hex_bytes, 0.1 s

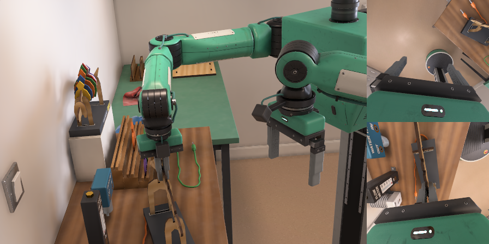R -102 648 1047, 0 100 1, 97 0 26, 6. L 180 478 779, -1 100 1, -47 -1 89, 110. Camera 852, -3 43 90, 100 7 0

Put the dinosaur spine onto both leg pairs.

800801873800800800FFF800800800800800800000
